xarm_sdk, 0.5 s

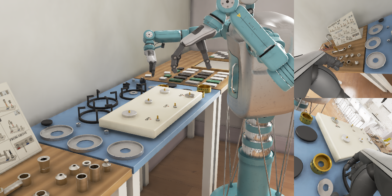R 514 -366 85, 0 0 -100, -6 100 0, 39, tips 15 10 115, 15 84 116, 6 43 74. L 389 488 341, 0 0 -100, -97 -25 0, 96, tips 15 12 123, 21 -106 124, 4 -106 125. Base. Camera 517 1619 628, 2 -95 -33, -100 -1 -2
right.set_servo_cartesian([514.0, -366.5, 85.3, 179.9, 0.1, -176.8])
right.set_gripper_position(341)
right.move_thumb(15.0, 10.1, 114.8)
right.move_index(14.7, 83.8, 115.7)
right.move_middle(6.2, 43.3, 74.0)
left.set_servo_cartesian([388.9, 487.9, 341.4, -180.0, -0.1, -75.6])
left.set_gripper_position(850)
left.move_thumb(15.1, 12.0, 123.1)
left.move_index(21.2, -105.7, 124.2)
left.move_middle(4.1, -106.2, 125.3)
base.move(0.0, 0.0, 0.0)

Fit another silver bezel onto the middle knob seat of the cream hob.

right.set_servo_cartesian([515.9, -362.9, 54.1, 179.9, 0.1, -177.3])
right.set_gripper_position(343)
right.move_thumb(14.8, 9.2, 113.9)
right.move_index(14.7, 83.7, 115.7)
right.move_middle(6.2, 43.5, 73.8)
left.set_servo_cartesian([388.9, 487.8, 341.7, -180.0, -0.1, -75.6])
base.move(0.1, -0.2, 0.0)
